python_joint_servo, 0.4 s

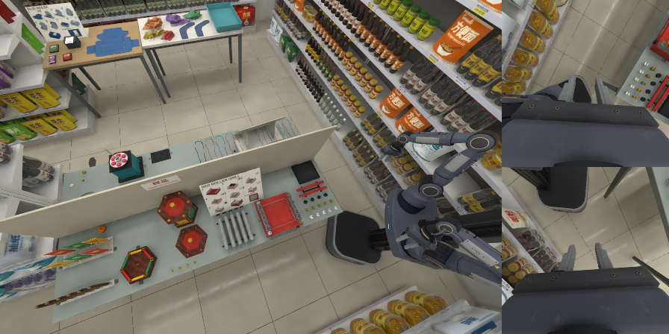R joints 22 3 -23 118 -7 55 -140, 259 -399 253, -3 20 -98, 99 17 0, 37. L joints -23 -10 16 129 -35 80 109, 263 203 383, 19 33 -93, 87 -50 0, 37. Torso joints 582. Base. Camera 1064 499 1399, 8 -43 -90, -96 -28 5
right.servo_j([0.377, 0.051, -0.393, 2.067, -0.131, 0.953, -2.435])
right.gripper.move(0.037)
left.servo_j([-0.403, -0.178, 0.279, 2.255, -0.611, 1.399, 1.901])
left.gripper.move(0.037)
torso.move(0.582)
base.move(0.000, 0.000, 0.000)

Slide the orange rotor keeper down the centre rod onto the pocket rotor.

right.servo_j([0.375, 0.051, -0.392, 2.068, -0.132, 0.953, -2.432])
left.servo_j([-0.403, -0.178, 0.278, 2.255, -0.611, 1.398, 1.899])
base.move(0.015, 0.102, -0.261)
